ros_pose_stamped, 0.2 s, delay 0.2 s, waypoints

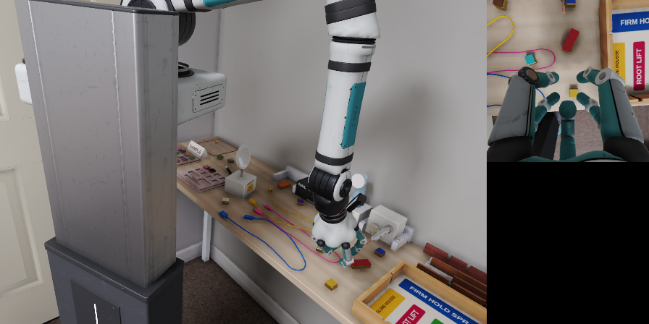R 212 -431 92, 36 -18 -92, -93 -19 -33, 38, tips 0 -37 147, 35 -12 147, 14 19 147, 12 -17 93, -22 -7 147. Base. Camera -509 -475 625, 83 38 -42, 45 -89 9
pose: {position: {x: 0.2123, y: -0.4308, z: 0.0921}, orientation: {x: -0.744, y: 0.636, z: -0.198, w: 0.052}}
gripper: {position: 0.0382}
thumb: {thumb_x: 0.0000, thumb_y: -0.0367, thumb_z: 0.1468}
index: {index_x: 0.0351, index_y: -0.0116, index_z: 0.1469}
middle: {middle_x: 0.0140, middle_y: 0.0192, middle_z: 0.1468}
ring: {ring_x: 0.0122, ring_y: -0.0170, ring_z: 0.0932}
little: {little_x: -0.0216, little_y: -0.0072, little_z: 0.1466}
base: {forward: 0.0000, left: 0.0000, turn_left: 0.000}

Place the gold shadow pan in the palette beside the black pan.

pose: {position: {x: 0.1917, y: -0.4392, z: 0.0555}, orientation: {x: -0.744, y: 0.635, z: -0.201, w: 0.051}}
gripper: {position: 0.0383}
thumb: {thumb_x: 0.0000, thumb_y: -0.0368, thumb_z: 0.1468}
index: {index_x: 0.0343, index_y: -0.0115, index_z: 0.1469}
middle: {middle_x: 0.0141, middle_y: 0.0198, middle_z: 0.1469}
ring: {ring_x: 0.0121, ring_y: -0.0167, ring_z: 0.0939}
little: {little_x: -0.0229, little_y: -0.0083, little_z: 0.1455}
base: {forward: -0.0001, left: 0.0000, turn_left: 0.000}
